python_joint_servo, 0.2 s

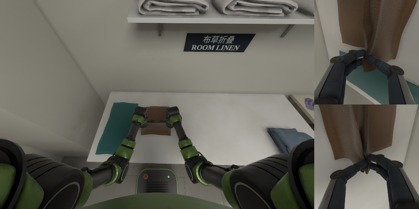R joints -16 6 88 4 -106 18, 527 -102 937, 47 0 -88, 88 -1 47, 1, tips 0 -7 141, 12 11 145, -12 10 145. L joints -16 6 89 3 -106 16, 528 104 938, 47 0 -88, -88 1 -47, 2, tips 0 8 141, 12 -10 145, -12 -10 144. Torso joints 807. Base. Head 0 55. Camera 105 0 1802, 57 0 -82, 0 -100 0
right.servo_j([-0.287, 0.105, 1.541, 0.066, -1.848, 0.309])
right.gripper.move(0.001)
right.move_thumb(0.000, -0.007, 0.141)
right.move_index(0.012, 0.011, 0.145)
right.move_middle(-0.012, 0.010, 0.145)
left.servo_j([-0.279, 0.103, 1.546, 0.060, -1.850, 0.283])
left.gripper.move(0.002)
left.move_thumb(0.000, 0.008, 0.141)
left.move_index(0.012, -0.010, 0.145)
left.move_middle(-0.012, -0.010, 0.144)
torso.move(0.807)
base.move(0.000, 0.000, 0.000)
head.move(0.001, 0.958)

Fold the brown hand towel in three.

right.servo_j([-0.276, 0.151, 1.561, 0.047, -1.857, 0.296])
right.gripper.move(0.000)
right.move_thumb(0.000, 0.013, 0.129)
right.move_index(0.012, -0.009, 0.135)
right.move_middle(-0.012, -0.009, 0.135)
left.servo_j([-0.268, 0.149, 1.563, 0.041, -1.857, 0.270])
left.gripper.move(0.000)
left.move_thumb(0.000, -0.011, 0.130)
left.move_index(0.012, 0.007, 0.136)
left.move_middle(-0.012, 0.007, 0.136)
head.move(-0.002, 0.958)
